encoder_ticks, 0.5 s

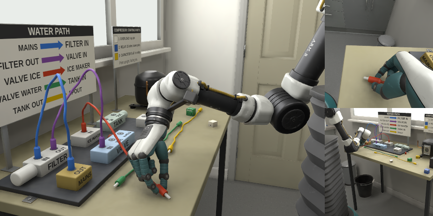R joints 9 15 101 51 -85 -18, 439 -181 19, -22 33 -92, 84 55 0, 1, tips 15 36 124, 16 59 125, 7 44 66, -10 41 58, -21 39 53. Torso joints 419. Base. Camera 547 388 353, -19 -95 -26, -98 20 0
2155,2223,3199,2631,1085,1847,1,15,36,124,16,59,125,7,44,66,-10,41,58,-21,39,53,419,0,0,2048

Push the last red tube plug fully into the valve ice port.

2152,2244,3255,2593,1074,1859,0,18,61,114,21,35,114,7,45,63,-10,42,56,-21,40,52,419,0,0,2048
